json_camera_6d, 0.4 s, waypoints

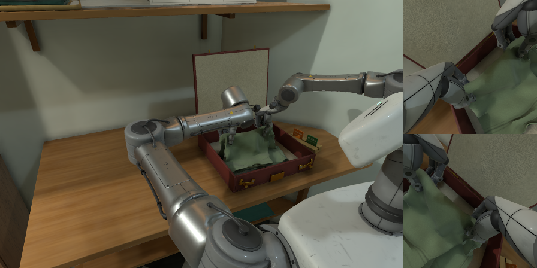R 265 -2 1095, 3 92 39, -54 -31 78, 3, tips 18 45 132, 20 64 136, 6 64 135, -12 59 131. L 116 27 1042, 6 91 40, 21 38 -90, 4, tips 17 -42 134, 21 -63 136, 7 -61 135, -11 -60 130. Base. Camera 659, 1 -86 -52
{"right": {"position": [0.265, -0.002, 1.095], "rotation": [-0.842, 0.230, -0.488, -0.538, -0.313, 0.782], "gripper": 0.003, "thumb": [0.018, 0.045, 0.132], "index": [0.020, 0.064, 0.136], "middle": [0.006, 0.064, 0.135], "ring": [-0.012, 0.059, 0.131]}, "left": {"position": [0.116, 0.027, 1.042], "rotation": [0.976, -0.137, 0.169, 0.209, 0.380, -0.901], "gripper": 0.004, "thumb": [0.017, -0.042, 0.134], "index": [0.021, -0.063, 0.136], "middle": [0.007, -0.061, 0.135], "ring": [-0.011, -0.060, 0.130]}, "base": [0.000, 0.000, 0.000]}

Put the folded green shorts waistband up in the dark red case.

{"right": {"position": [0.257, 0.000, 1.120], "rotation": [-0.842, 0.232, -0.487, -0.538, -0.304, 0.786], "gripper": 0.000, "thumb": [0.022, 0.078, 0.114], "index": [0.021, 0.040, 0.125], "middle": [0.006, 0.051, 0.129], "ring": [-0.011, 0.055, 0.129]}, "left": {"position": [0.108, 0.030, 1.065], "rotation": [0.975, -0.139, 0.174, 0.214, 0.366, -0.906], "gripper": 0.000, "thumb": [0.022, -0.080, 0.113], "index": [0.021, -0.039, 0.125], "middle": [0.006, -0.049, 0.129], "ring": [-0.011, -0.057, 0.129]}, "base": [0.000, 0.000, 0.000]}
